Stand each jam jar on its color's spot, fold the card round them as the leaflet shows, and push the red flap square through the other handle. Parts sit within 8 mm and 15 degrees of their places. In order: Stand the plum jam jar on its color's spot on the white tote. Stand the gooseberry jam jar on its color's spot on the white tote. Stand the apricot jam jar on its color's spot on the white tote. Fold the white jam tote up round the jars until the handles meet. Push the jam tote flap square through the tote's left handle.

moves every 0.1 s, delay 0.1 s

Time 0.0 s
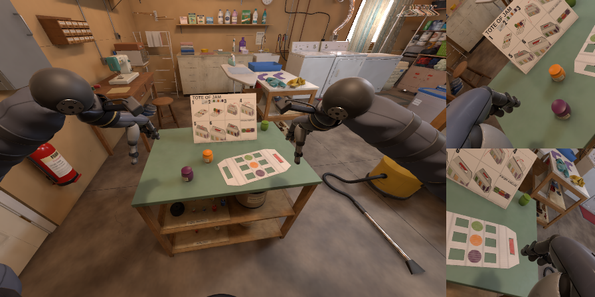C538 R554576341500600500515500599096t515488623i521606624m504606625r487607622l472604602e614562280 L441571337500600500485500401096t515512623i521394624m504394625r487393622l472396602e372562283 E509539

hold
B504500498
B514500492
B526500484
B539499477
R502503504 B549499471
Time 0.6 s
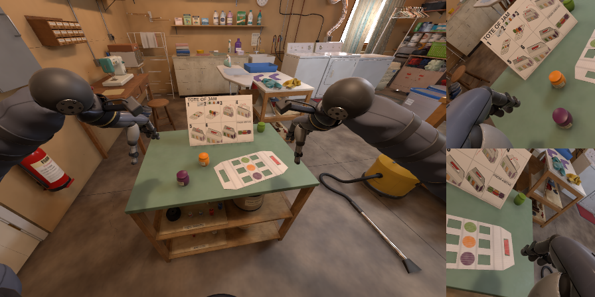C538 R554575341500600500515500599096t515488623i521606624m504606625r487607622l472604602e615562281 L441571337500600500485501401096t515512623i521394624m504394625r487393622l472396602e373562284 E509539

L502501503 B556498468
B560498465
B561498466
R501500500 B559498467
B554498469
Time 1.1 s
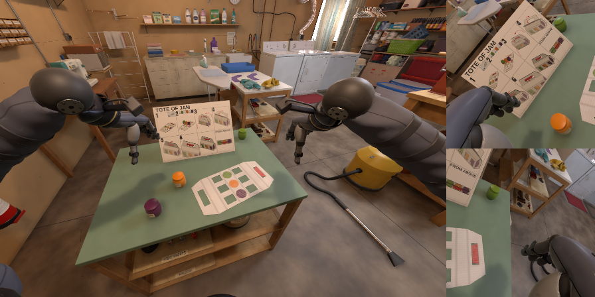C539 R554576341500600500515500599096t515488623i521606624m504606625r487607622l472604602e614562280 L441571337500600500485500401096t515512623i521394624m504394625r487393622l472396602e373562283 E509539

B546499474
B536499481
B523500487
R498498497 B510500495
B502500505
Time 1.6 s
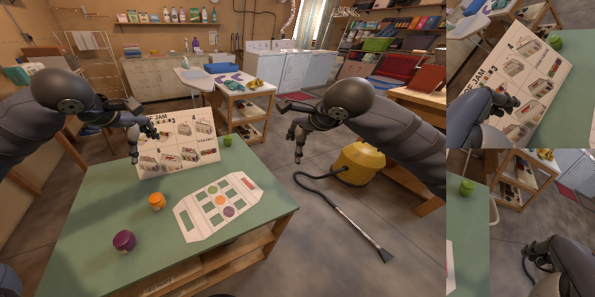C539 R554576341500600499515501599096t515488623i521606624m504606625r487607622l472604602e614562279 L441572337500600499485499401096t515512623i521394624m504394625r487393622l472396602e372562282 E509539

B499500517
B499500530
L498501501 B500500542
R498500502 B500500553
L498500499 B500500562
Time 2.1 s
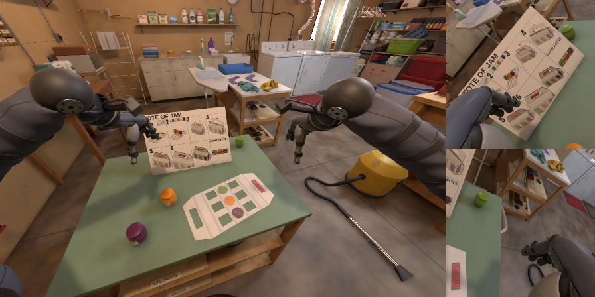C538 R554576341500600500515500599096t515488623i521606624m504606625r487607622l472604602e614562280 L440571337500600500485500401096t515512623i521394624m504394625r487393622l472396602e372562282 E509539

B500500568
B500500572
B500500574
B500500574
B500500571
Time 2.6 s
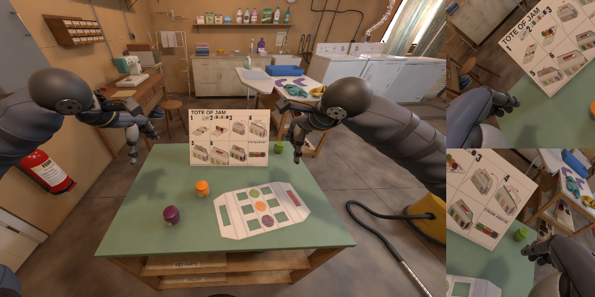C538 R554576341500600500515500599096t515488623i521606624m504606625r487607622l472604602e614562281 L440571337500600500485500401096t515512623i521394624m504394625r487393622l472396602e372562282 E509539

B500500565
B500500557
B500500548
B500500537
R501500499 B500500525
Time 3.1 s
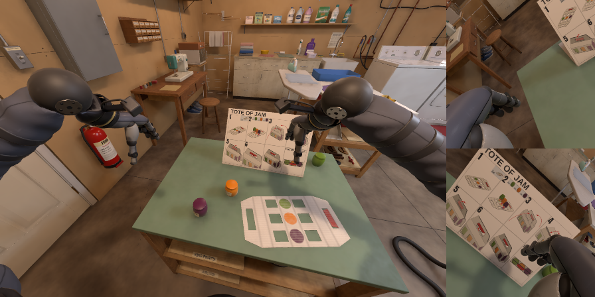C538 R554575341500600500515500599096t515488623i521606624m504606625r487607622l472604602e614562281 L440571337500600500485500401096t515512623i521394624m504394625r487393622l472396602e372562282 E509539

L502500500 B500500512
R502500499
hold
L501499500
R500500500
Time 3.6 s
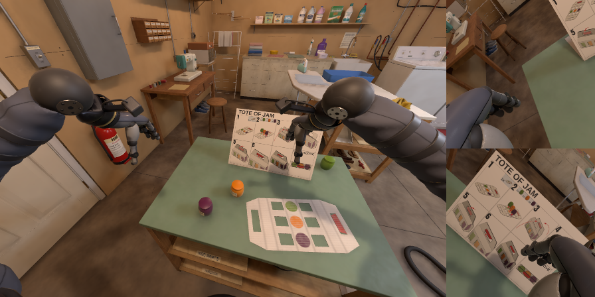C538 R554575341500600500515500599096t515488623i521606624m504606625r487607622l472604602e614562281 L441571337500600500485500401096t515512623i521394624m504394625r487393622l472396602e372562283 E509539

hold
hold
hold
E488506
E462520
E428537
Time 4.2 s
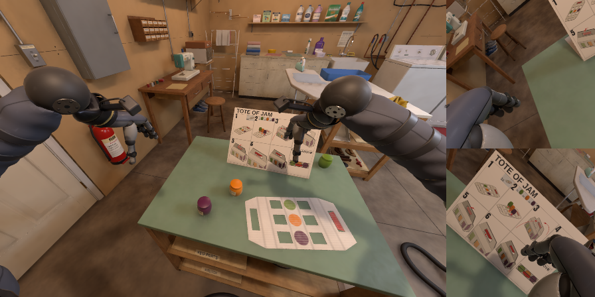C540 R548575344500600500510500599096t515488623i521606624m504606625r487607622l472604602e611561287 L435571334500600500490500401096t515512623i521394624m504394625r487393622l472396602e370561276 E506540

E402550
E391555
E400551
E427537
hold
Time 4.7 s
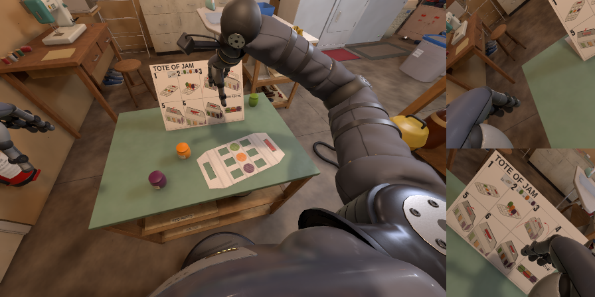C554 R488570356500600500463500593096t515488623i521606624m504606625r487607622l472604602e571556335 L393565295500600500537500407096t515512623i521394624m504394625r487393622l472396602e362556214 E478554

hold
hold
hold
hold
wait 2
L507508503500504500500t500498500i500501500m500501500r500504500l500503502
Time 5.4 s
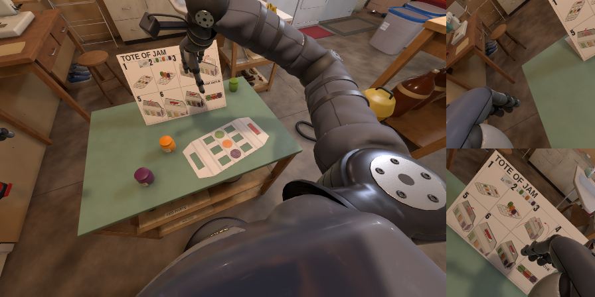C557 R476569356500600500454500589096t515488623i521606624m504606625r487607622l472604602e561555342 L387564285500600500546500411096t515512623i521394624m504394625r487393622l472396602e364555202 E472557

L515518506500509500500t500492502i500504501m500502500
L522527509500513500500t500495501m500504500l500502501
L526533511500516500500t500500501
L529535511500517500500
L529536512500517500500
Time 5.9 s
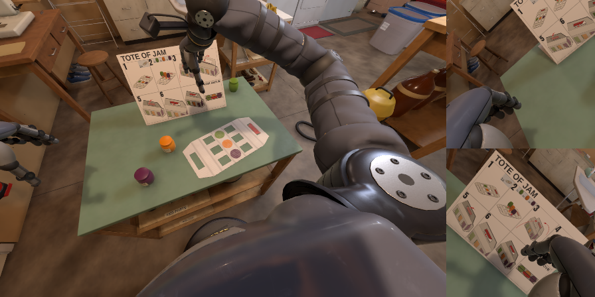C557 R476569356500600500454500589096t515488623i521606624m504606625r487607622l472604602e561555342 L399579290500600500522500403096t515509624i521398625m504398625r488397622l472400605e364561203 E472557

L530536512500518500500
L530536512500518500500
L530537512501518499500
L529537512501518499500
L528535511500517500500
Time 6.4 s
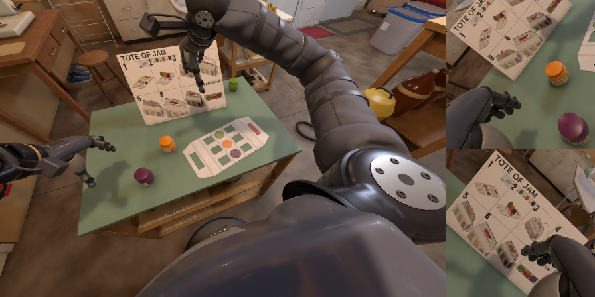C557 R476569356500600500454500589096t515488623i521606624m504606625r487607622l472604602e561555342 L416600297500600500488500401096t515509624i521398625m504398625r488397622l472401605e366572210 E472557

L527533511500516500500
L521526509500513500500
L515518506500509500500
L507509502
L502503500
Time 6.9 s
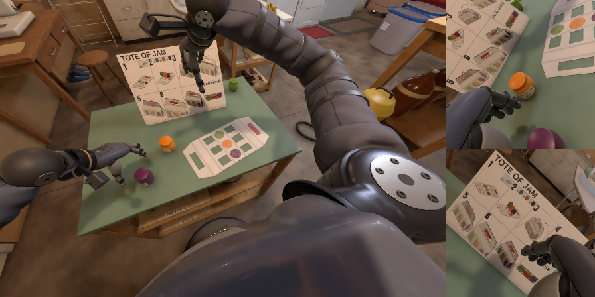C557 R476569356500600500454500589096t515488623i521606624m504606625r487607622l472604602e561555342 L426612301500600499467499405096t515509624i521398625m504398625r488397622l472401605e369579217 E472557

L500500500501500500500
L500499500
L500501500t500495500i500505500m500504500r500504500l500504502
L500508500t500487500i500513500m500512500r500512500l500511504e500499499
L500516500t500488500i500512500m500512500r500512500l500511504
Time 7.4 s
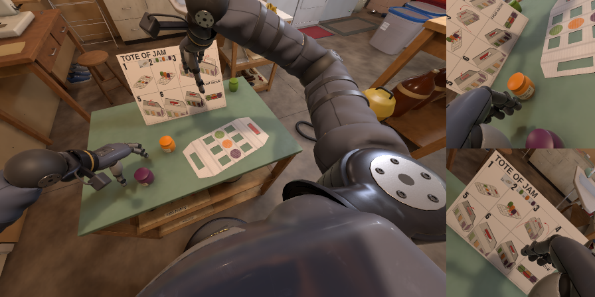C557 R476569356500600500454500589096t515488623i521606624m504606625r487607622l472604602e561555342 L426614301500600500467500406083t515502625i521405626m504403625r488403622l472406607e369579216 E472557

L499521500t500489500i500511500m500512500r500512500l500509502
L500523500t500488500i500512500m500512500r500512500l500512500
L500522500t500487500i500512500m500512500r500512500l500512500
L500521500t500489500i500510500m500512500r500512500l500504500
L500519500t500497500i500505500m500505500r500505500l500503500
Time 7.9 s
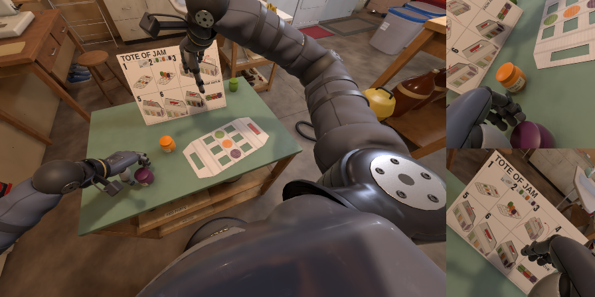C557 R476569356500600500454500589096t515488623i521606624m504606625r487607622l472604602e561555342 L426626301500600500467500406046t515484625i521423626m504422625r488423622l472423609e370584214 E472557

L500516499t500501500i500501500m500500499r500505500l500503500
L500511499t500493499i500503499m500501499
Lt501482497i500508498m500504499
Lt501477496i499512498m500506499
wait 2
Lt501479497
hold
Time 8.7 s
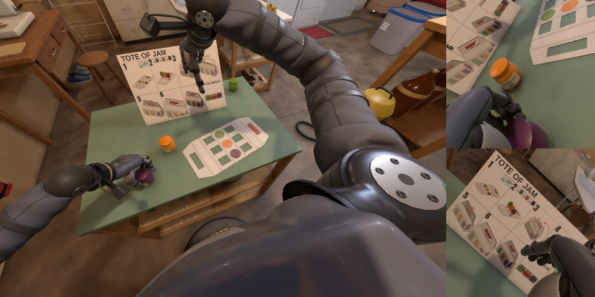C557 R476569356500600500454500589096t515488623i521606624m504606625r487607622l472604602e560555342 L426629302500600501467501406049t515486624i521422625m504421625r488428622l472426609e370585214 E472557

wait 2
R497501499499500501500
R494502497496501504500
R491503495493502507500e502500499
R488504494491503510500e504500499 Le500500499
R485505491489504512500e504503499
R481504488485505514500e502505500
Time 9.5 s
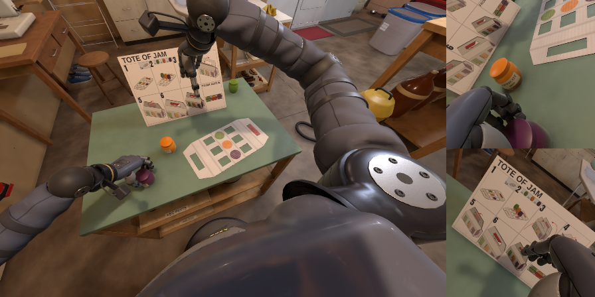C557 R471571352487599489457505590096t515488623i521606624m504606625r487607622l472604602e561557342 L426629302500600501467501406049t515486624i521422625m504421625r488428622l472426609e370585214 E472557

R478501485481506517500e504503499
R478500483477508518500e507505498
R477496483474510520500e507504498
R476493482469512521500e508508498
R476487483465513521500e507507498
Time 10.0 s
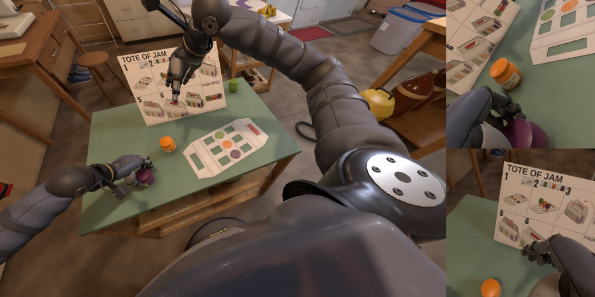C557 R458569342452576456465530589096t515488623i521606624m504606625r487607622l472604602e564559341 L426629302500600501467501406049t515485624i521422625m504421625r488428622l472426609e370585214 E472557

R477480487461515521500e507505498
R480476491456517521500e510508497
R483472497452518521500e511508496
R486468506448519520500e511508496
R490467516444519519500e508507497
